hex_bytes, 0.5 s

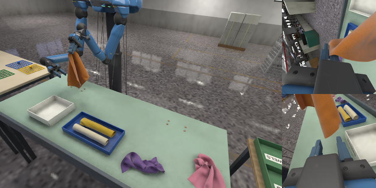R -640 610 1064, 83 31 -47, -50 2 -87, 41. L -470 357 961, -15 54 -83, 35 81 47, 6. Base. Camera 824, 5 58 81, 100 -8 0

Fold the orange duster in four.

800800800800800800919800800800800800800FFF800800800
